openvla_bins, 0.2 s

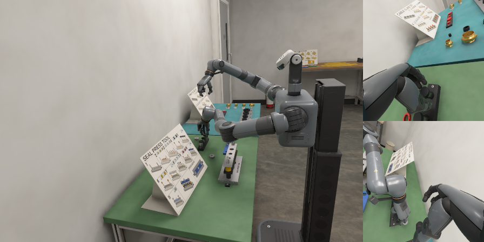R 165 -179 1650, 9 94 34, -82 26 -51, 33, tips 17 12 111, 27 81 112, 6 44 75, -13 40 66. L 168 93 1696, 10 94 33, 37 27 -89, 36, tips 17 -20 123, 26 -73 124, 6 -73 124, -13 -40 66. Base. Camera 721, -10 -94 -33

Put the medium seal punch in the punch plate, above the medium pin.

128 128 128 128 128 128 88 128 128 128 128 128 128 128 128 128 128 128 128 129 129 128 128 128 128 44 128 124 128 128 133 128 128 132 128 128 128 128 128 128 128
